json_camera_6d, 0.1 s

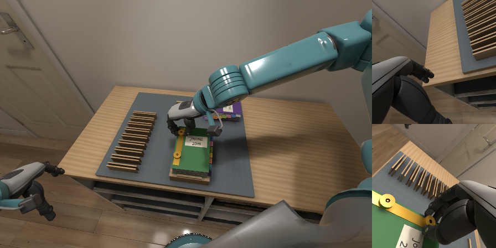R -14 26 483, 0 63 78, -93 -29 23, 13, tips 14 33 124, 24 60 125, 6 61 124. L -338 174 383, 3 69 72, 39 65 -65, 96, tips 15 12 123, 21 -106 124, 4 -106 125. Base. Head -23 50. Camera 507, 0 -64 -77
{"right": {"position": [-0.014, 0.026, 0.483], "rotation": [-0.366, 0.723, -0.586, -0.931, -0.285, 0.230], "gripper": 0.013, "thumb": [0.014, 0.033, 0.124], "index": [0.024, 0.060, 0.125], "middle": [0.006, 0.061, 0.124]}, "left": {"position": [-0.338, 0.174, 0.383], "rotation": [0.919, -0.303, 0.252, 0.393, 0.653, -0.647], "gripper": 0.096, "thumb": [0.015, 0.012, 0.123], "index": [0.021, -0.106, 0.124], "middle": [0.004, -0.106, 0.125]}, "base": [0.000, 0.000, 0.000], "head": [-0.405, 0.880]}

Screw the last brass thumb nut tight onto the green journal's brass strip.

{"right": {"position": [-0.015, 0.025, 0.482], "rotation": [-0.602, 0.621, -0.502, -0.799, -0.467, 0.380], "gripper": 0.000, "thumb": [0.018, 0.045, 0.120], "index": [0.022, 0.055, 0.123], "middle": [0.006, 0.057, 0.123]}, "left": {"position": [-0.338, 0.173, 0.383], "rotation": [0.919, -0.303, 0.252, 0.393, 0.654, -0.647], "gripper": 0.096, "thumb": [0.015, 0.012, 0.123], "index": [0.021, -0.106, 0.124], "middle": [0.004, -0.106, 0.125]}, "base": [0.000, 0.000, 0.000], "head": [-0.403, 0.880]}
